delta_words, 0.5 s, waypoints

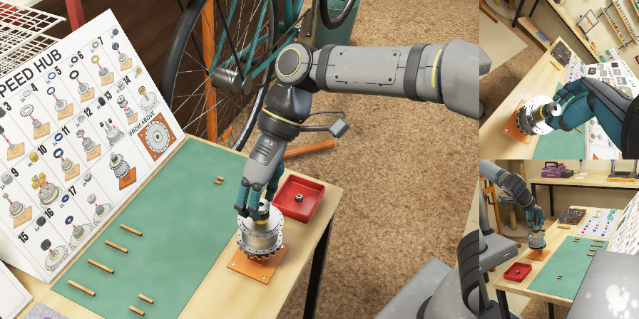R 36 589 537, 0 100 1, -62 1 -78, 29, tips 13 18 104, 20 60 105, 5 60 105. Camera 722, 0 68 74, 100 -1 0

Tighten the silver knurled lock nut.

R right 0 tipnear 1 ccw 50 close 23t500506500i500492500m500492500
